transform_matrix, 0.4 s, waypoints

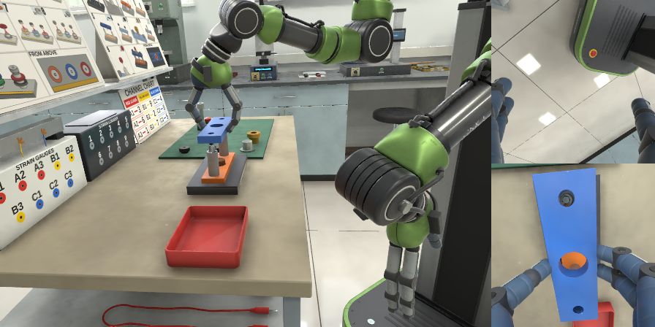R 539 -318 930, -1 1 -100, -77 64 1, 44, tips 0 -30 144, 12 31 146, -12 31 146. L 419 115 740, -30 7 -95, -94 -19 28, 126, tips 0 75 145, 12 -74 147, -12 -74 147. Base. Camera 884 341 1114, -50 -79 -36, -83 55 -5
right matrix: -0.639 -0.769 -0.005 0.539 -0.769 0.639 0.010 -0.318 -0.005 0.010 -1.000 0.930; gripper: 0.044; thumb: 0.000 -0.030 0.144; index: 0.012 0.031 0.146; middle: -0.012 0.031 0.146
left matrix: 0.162 -0.941 -0.298 0.419 -0.979 -0.192 0.072 0.115 -0.125 0.280 -0.952 0.740; gripper: 0.126; thumb: 0.000 0.075 0.145; index: 0.012 -0.074 0.147; middle: -0.012 -0.074 0.147
base: 0.000 0.000 0.000

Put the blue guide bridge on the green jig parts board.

right matrix: -0.723 -0.690 -0.011 0.524 -0.690 0.723 0.008 -0.351 0.003 0.013 -1.000 0.979; gripper: 0.029; thumb: 0.000 -0.004 0.136; index: 0.012 0.009 0.140; middle: -0.012 0.009 0.140
left matrix: 0.162 -0.941 -0.298 0.418 -0.979 -0.191 0.071 0.115 -0.124 0.280 -0.952 0.740
